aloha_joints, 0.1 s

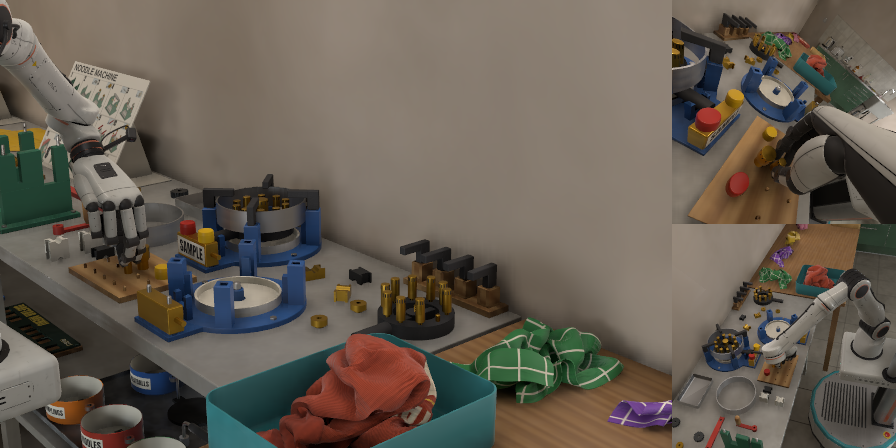R joints -39 27 100 -58 101 115, 492 202 851, 0 -5 -100, -9 -99 4, 9, tips 22 49 177, 34 79 178, 9 79 179, -14 57 94, -30 56 84. Torso joints 437. Base. Camera -455 -1437 1513, 64 70 -31, 74 -68 -1
[-0.689, 0.473, 1.749, -1.017, 1.754, 2.000, 0.06, 0.022, 0.049, 0.177, 0.034, 0.079, 0.178, 0.009, 0.079, 0.179, -0.014, 0.057, 0.094, -0.030, 0.056, 0.084, 0.437, 0.000, 0.000, 0.000]

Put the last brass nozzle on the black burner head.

[-0.689, 0.473, 1.749, -1.017, 1.754, 2.000, 0.05, 0.022, 0.050, 0.177, 0.034, 0.076, 0.178, 0.009, 0.080, 0.178, -0.014, 0.057, 0.094, -0.030, 0.055, 0.085, 0.437, 0.000, 0.000, 0.000]
